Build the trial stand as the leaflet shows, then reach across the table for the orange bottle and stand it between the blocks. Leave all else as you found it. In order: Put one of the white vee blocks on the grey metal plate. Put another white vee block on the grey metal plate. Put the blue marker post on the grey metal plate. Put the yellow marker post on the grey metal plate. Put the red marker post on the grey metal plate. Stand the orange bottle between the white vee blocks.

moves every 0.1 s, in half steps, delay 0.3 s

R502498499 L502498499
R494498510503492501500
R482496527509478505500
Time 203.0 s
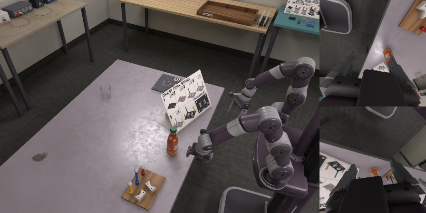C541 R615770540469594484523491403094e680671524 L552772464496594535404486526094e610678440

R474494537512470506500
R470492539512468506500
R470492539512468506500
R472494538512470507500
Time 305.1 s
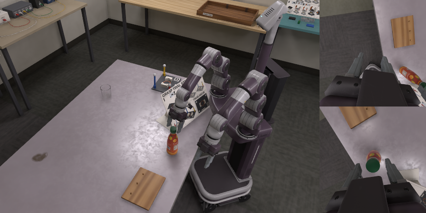C541 R522779521481596479427500568068e575687575 L553755443475594477432500573051e614674501

hold
hold
R501498502500498500460
R501498502500498500460
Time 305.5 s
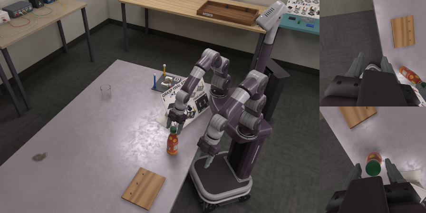C541 R522782520481596479427500568068e574688574 L553755443475594477432500573051e614674501

R501498502500500500460
R502498504500500500490
R502492504500500500490
R500464504500500500490
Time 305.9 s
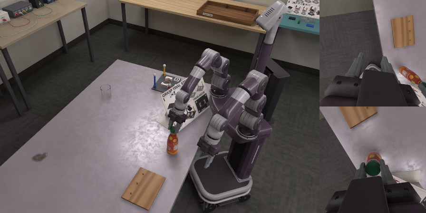C541 R522782520481596479426500568037e574688574 L553755443475594477432500573051e614674501

R496434506499502503500
R478430519499508503500
R457442536499514503500
R434458552497518504500
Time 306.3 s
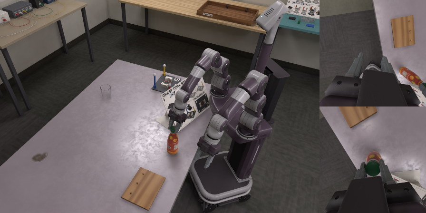C541 R522781521481596480427500568037e575687575 L553755443475594477432500573051e614674501

R419472563498522505500
R416480569498526505500
R417480571496526506500
R423480575496526506500
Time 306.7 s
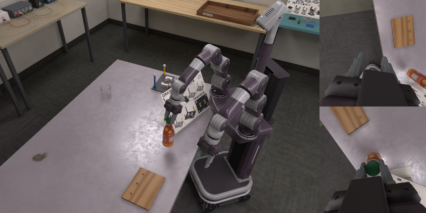C541 R513768527478596480433500574037e574684580 L553755443475594477432500573051e614674501

R431480578496524506500
R441482584498524505500
R451482592500526504500
R464484600501526502500
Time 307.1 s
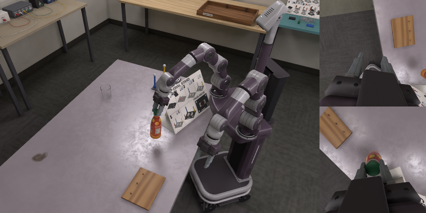C541 R495764543472594483448500586037e568686585 L553755443475594477432500573051e614674501

R473484604501524502500
R479486608501524502500
R486486609502524504500
R495484609502524504500
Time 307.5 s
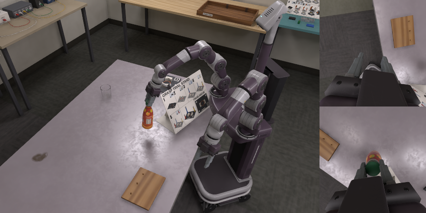C541 R484762559468594487463500593037e565685592 L553755443475594477432500573051e614674501

R505480607501526502500
R517480605500526500500
R526478605500526500500
R536478603502524499500
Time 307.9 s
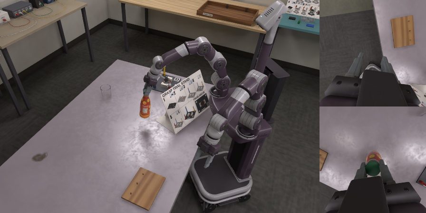C541 R480760586464593494482500598037e566683600 L553755443475594477432500573051e614674501

R542476602502524499500
R546476600502526499500
R547476602502526499500
R547478602502526499500
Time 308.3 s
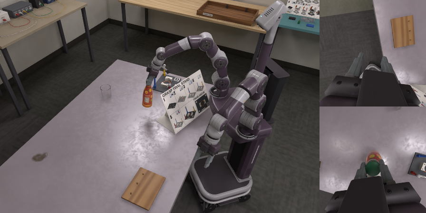C541 R485756608464593500501500600037e572680608 L553755443475594477432500573051e614674501

R548480599502526499500
R550482598501528497500
R551484597499528498500
R554486598499528498500
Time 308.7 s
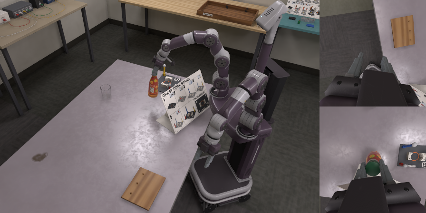C541 R494752631466594507520500598037e579677613 L553755443475594477432500573051e614674501

R554486598501530497500
R550490600503530496500
R546498600501530497500
R539506599501528497500
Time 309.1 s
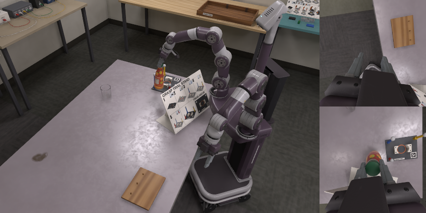C541 R505749652469594512539501592037e584676617 L553755443475594477432500573051e614674500

R533514600501524497500
R524524601501522497500
R518532598501520497500
R514538589502520499500
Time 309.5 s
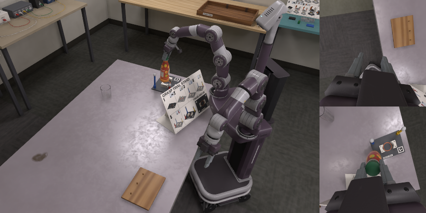C541 R514750674475595517558501581037e583677623 L553755443475594477432500573051e614674500

R511544574500516500500
R508550545500510500500
R505552515
R503532501
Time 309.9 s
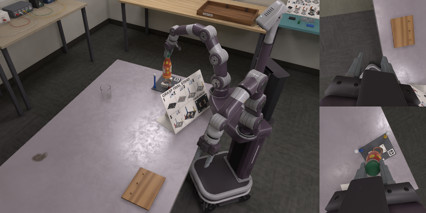C541 R518757695480596520570500571037e577683635 L553755443475594477432500573051e614674500

hold
hold
hold
hold
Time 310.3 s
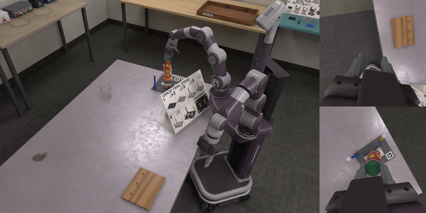C541 R519768701481596521573500568037e574687641 L553755443475594477432500573051e614674500

hold
R504494494
hold
hold
